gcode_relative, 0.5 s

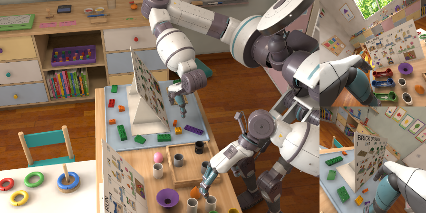R 498 -212 173, -5 0 -100, -9 -100 1, 57, tips 21 5 153, 21 111 155, 9 55 93. L 661 299 273, 0 0 -100, -100 0 0, 119, tips 22 14 152, 30 -130 154, 6 -130 154. Camera 1243 889 1255, -40 -67 -63, -85 52 -2

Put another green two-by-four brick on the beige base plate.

T1 G91 G1 X20.7 Y17.5 Z-10.7 A-0.1 B2.9 C20.3 S57.3
T2 G91 G1 X0.0 Y-0.1 Z0.0
